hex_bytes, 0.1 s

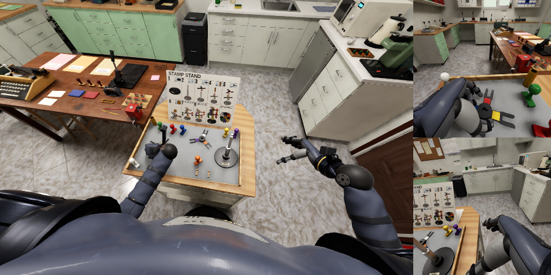R 311 505 265, -60 75 29, 44 0 90, 96, tips 15 -12 123, 21 106 124, 4 106 125, -13 107 122, -28 104 102. L -276 672 379, -6 81 58, 100 0 9, 35, tips 15 -12 124, 15 -81 125, 6 -44 75, -10 -40 67, -21 -39 60. Base. Head 8 57. Camera 716, 0 84 54, 100 0 0

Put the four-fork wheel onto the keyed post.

8008008008008008000008008008008008008008008008008008008008008008007C980583A800800800B3B800800800800800800800800800800800800800800800800800800800800
